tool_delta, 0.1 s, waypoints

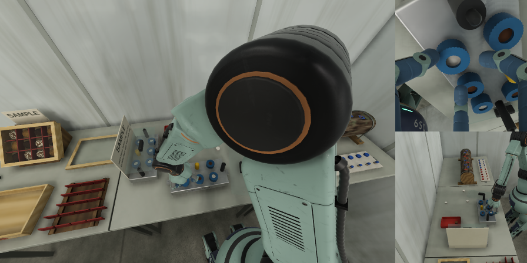R -53 612 252, 16 98 15, 68 -22 70, 49, tips 0 -36 147, 27 16 147, -27 15 147. Base. Camera 1519, 0 75 66, 100 0 0

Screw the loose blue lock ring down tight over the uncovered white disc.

R501499498502500500499t500501500i500500500m500500499 B499500500
